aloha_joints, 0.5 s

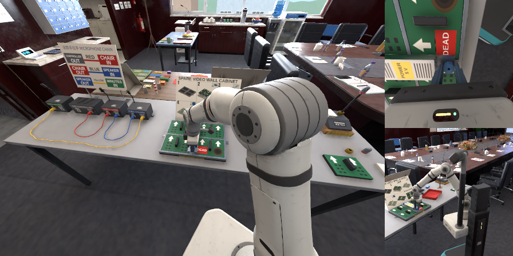R joints -57 27 107 1 47 114, 335 429 852, -1 0 -100, -85 -53 1, 26. Torso joints 395. Base. Camera -10 195 1428, 58 39 -71, 56 -83 0
[-0.997, 0.474, 1.859, 0.013, 0.813, 1.995, 0.24, 0.395, 0.000, 0.000, 0.000]

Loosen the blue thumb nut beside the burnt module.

[-0.997, 0.472, 1.863, 0.011, 0.805, 0.808, 0.00, 0.395, 0.000, 0.000, 0.001]
